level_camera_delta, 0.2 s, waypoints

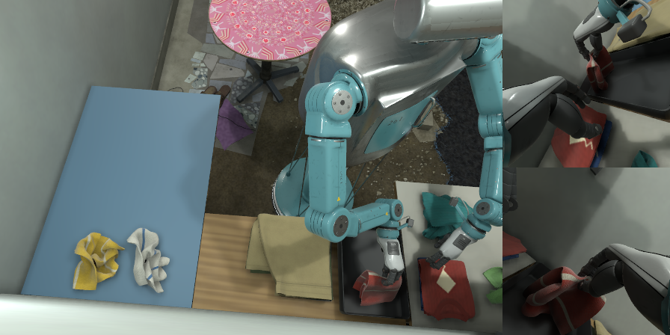R 449 1063 87, -3 83 -55, -4 -55 -83, 1, tips 13 39 124, 23 54 125, 4 56 126. L 625 1071 167, -6 100 -7, 62 9 78, 48, tips 15 -15 125, 21 -78 126, 4 -78 126. Base. Camera 1213, 2 92 40, 100 -2 0

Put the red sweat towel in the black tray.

R501508519498500500499t506528486i497482491m501488493 L500499501500499500499t500500500i500499500m500500500 B500500500
